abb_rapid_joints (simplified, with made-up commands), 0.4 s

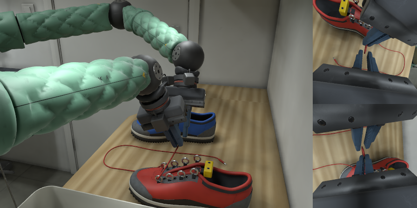R joints 97 33 -100 106 75 -63 -9, 817 -1 110, 36 23 -90, 93 -10 34, 4. L joints 99 36 -104 95 -65 59 -45, 823 39 115, -5 -47 -88, -100 10 0, 14. Torso joints 556. Base. Camera 863 -610 467, -15 91 -38, 99 15 -1
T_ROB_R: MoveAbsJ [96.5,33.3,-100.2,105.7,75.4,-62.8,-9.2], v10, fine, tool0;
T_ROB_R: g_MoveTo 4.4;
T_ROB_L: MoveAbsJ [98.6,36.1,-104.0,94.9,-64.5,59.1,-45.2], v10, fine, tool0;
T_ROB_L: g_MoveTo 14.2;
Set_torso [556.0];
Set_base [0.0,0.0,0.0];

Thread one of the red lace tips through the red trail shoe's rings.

T_ROB_R: g_MoveTo 0.0;
T_ROB_L: MoveAbsJ [98.2,35.5,-104.1,94.7,-64.8,58.7,-44.9], v30, fine, tool0;
T_ROB_L: g_MoveTo 0.2;
